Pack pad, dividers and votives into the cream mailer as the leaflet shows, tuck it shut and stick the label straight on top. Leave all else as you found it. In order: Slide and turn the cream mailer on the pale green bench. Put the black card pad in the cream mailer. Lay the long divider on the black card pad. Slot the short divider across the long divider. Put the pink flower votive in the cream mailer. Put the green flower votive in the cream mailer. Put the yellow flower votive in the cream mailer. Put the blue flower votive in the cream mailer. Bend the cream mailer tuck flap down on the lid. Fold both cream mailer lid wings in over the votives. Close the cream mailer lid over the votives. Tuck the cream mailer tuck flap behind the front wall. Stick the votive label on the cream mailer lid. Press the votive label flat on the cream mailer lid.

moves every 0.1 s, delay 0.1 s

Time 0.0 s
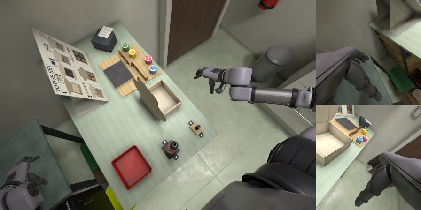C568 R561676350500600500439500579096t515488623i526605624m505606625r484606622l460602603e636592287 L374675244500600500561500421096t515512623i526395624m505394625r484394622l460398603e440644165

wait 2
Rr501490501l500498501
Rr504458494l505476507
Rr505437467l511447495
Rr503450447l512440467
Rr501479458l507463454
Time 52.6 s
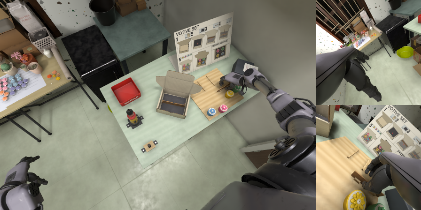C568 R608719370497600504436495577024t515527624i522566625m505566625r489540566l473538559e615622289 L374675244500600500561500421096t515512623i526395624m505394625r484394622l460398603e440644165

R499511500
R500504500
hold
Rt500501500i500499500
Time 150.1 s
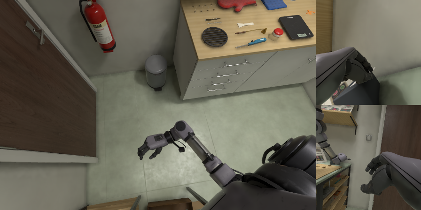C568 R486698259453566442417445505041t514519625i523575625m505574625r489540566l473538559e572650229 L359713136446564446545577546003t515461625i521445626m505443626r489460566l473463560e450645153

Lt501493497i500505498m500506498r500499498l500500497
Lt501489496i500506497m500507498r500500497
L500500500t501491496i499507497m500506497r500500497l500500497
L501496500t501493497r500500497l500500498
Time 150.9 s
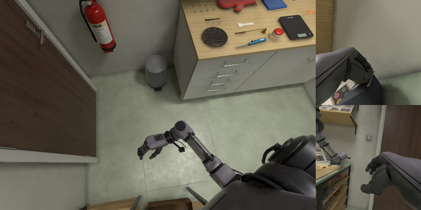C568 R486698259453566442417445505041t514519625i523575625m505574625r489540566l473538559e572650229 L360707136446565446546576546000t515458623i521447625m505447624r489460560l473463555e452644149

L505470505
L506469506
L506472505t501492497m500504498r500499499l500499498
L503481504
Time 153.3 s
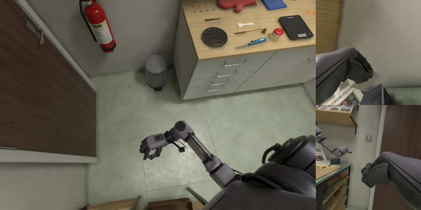C568 R486698259453566442417445505000t532556586i520547625m505545581r489540579l473540578e572650229 L362692140446564446546576546000t515458623i521447625m505447625r488457556l472460551e455638136

Rt493493495i500506502r500500493
Rt492495495i501510504m500500499l500500495 L503500503499500498500
Rt492494494i501512505l500501496 L515502517496502487500
Rt493495495i501515507 L528504534492504476500
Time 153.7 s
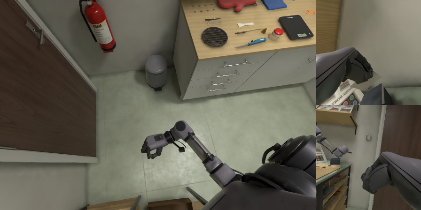C568 R486698259453566442417445505000t531549586i519534618m505543575r489540567l473537562e572650229 L363692141448565445548576545000t515458623i521447625m505447625r488457556l472460551e456638136

Rt493493494i501516507 L534506542491507470500
Rt494494495i501514506 L534507543492508469500
Rt494494493i501514506 L532507540494510469500
Rt494494494i501516507 L530506539495511469500
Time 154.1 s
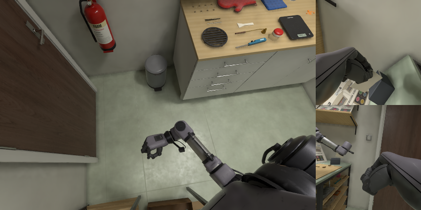C568 R486698259453566442417445505000t531546586i519535619m505543574r489540567l473538560e572650229 L378694157473576440579553530000t515458623i521447625m505447625r488457556l472460551e464641138

Rt494493495 L529506536496512469500
Rt495494495 L529506535498513469500
Rt495494495i501516507 L528506533500514470500
Rt498499498 L528505532501515469500
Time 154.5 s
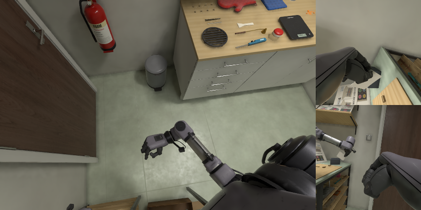C568 R486698259453566442417445505000t527541582i520547624m505543574r489540567l473538560e572650229 L390697171494579440597519515000t515458623i521447625m505447625r488457556l472460551e471645145

Rt498500498 L527505530503515470500
Rt497500499i500499500 L525505529504516471500
Rt498501499i500498499 L526505530506517471500
Rt498501499 L526505529507516472500
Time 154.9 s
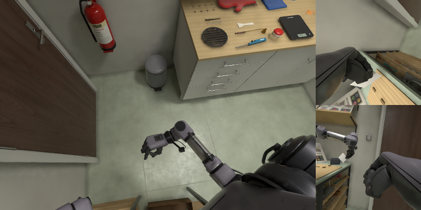C568 R486698259453566442417445505000t523542581i521550625m505543574r489540567l473538560e572650229 L403699185517579441595472489000t515458623i521447625m505447625r488457556l472460551e474648151

L526504530509517472500
Rt499501499i500498500 L526504529510517473500t501493498
Ri500497499 L526505529510516474500
Ri500498500 L527505529511516473500
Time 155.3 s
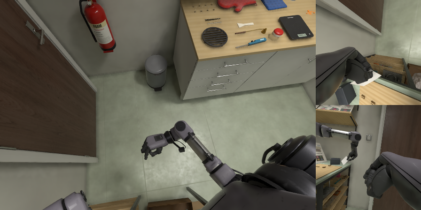C568 R486698259453566442417445505000t522543581i520548625m505543574r489540567l473538560e572650229 L415701198533577445572442462000t515458623i521447625m505447624r488457556l472460551e472649156

Ri500501500 L526505529513516473500
Rt499501500i500501500 L526505529514516473500
L527505529515515474500
Ri500502501 L527505529515514474500
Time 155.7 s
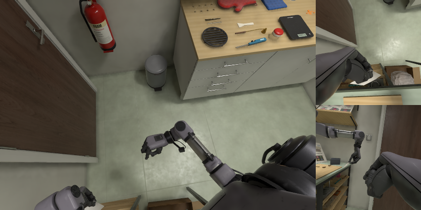C568 R486698259452566442417445505000t521543581i520545624m505543574r489540567l473538560e572650229 L427703211549571448534430437000t515459624i521447625m505447624r488457556l472460551e467650161

Ri500502501 L526504526516513476500
L524502524516511478500
L516501516512507485500
L507501506505503493500
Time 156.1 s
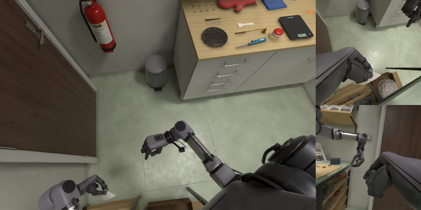C568 R486698259453566442417445505000t521544581i520547624m505543574r489540567l473538560e572650229 L438704222561564453499441419000t515459624i521447625m505447624r488457556l472460551e463651166

L501501500501500498500
hold
hold
hold
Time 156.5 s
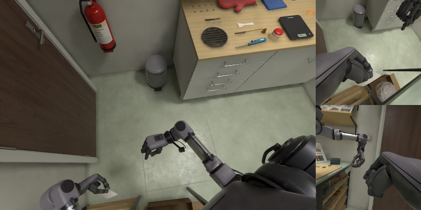C568 R486698259453566442417445505000t521544581i520547624m505543574r489540567l473538560e572650229 L439704222562563454496443418000t515459624i521447625m505447624r488457556l472460551e462651167

L500500500
R500495500e500495500 L500495500e500495500
R500487500e500487500 L500487500e500487500
R500479500e500480499 L500479500e500480500
